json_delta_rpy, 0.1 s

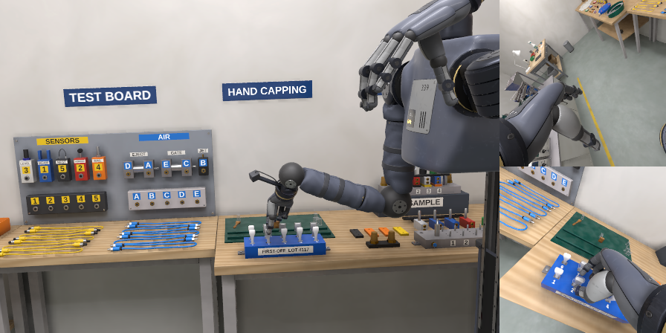R 435 -361 81, 24 -1 -97, -1 -100 1, 11, tips 15 29 124, 15 65 126, 6 43 72, -10 40 66, -21 38 58. L 291 366 485, 0 0 -100, -100 0 0, 96, tips 15 12 123, 21 -106 124, 4 -106 125, -13 -107 122, -28 -104 102. Base. Camera 539 986 505, -4 -99 -17, -100 4 -4

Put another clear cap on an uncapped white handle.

{"right": {"position": {"x": -0.5, "y": -1.0, "z": 8.1}, "rotation": {"roll": -0.2, "pitch": 0.2, "yaw": 0.5}, "middle": {"middle_x": 0.1, "middle_y": -0.2, "middle_z": 1.2}}}
